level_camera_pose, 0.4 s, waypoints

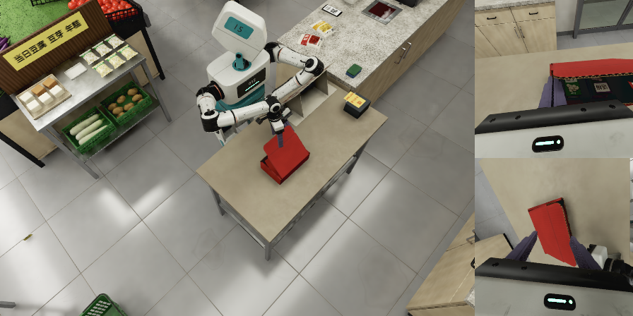R 109 1408 875, 11 99 -13, -29 15 94, 86. L 218 1532 957, 55 60 -59, -71 -5 -71, 2. Base. Camera 1664, -7 88 48, 100 8 0
R527852469511599487471515594086 L555883489555560441429495429002 B500500500

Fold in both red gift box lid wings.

R528855468512598486471517594086 L555883489554560441428497431020
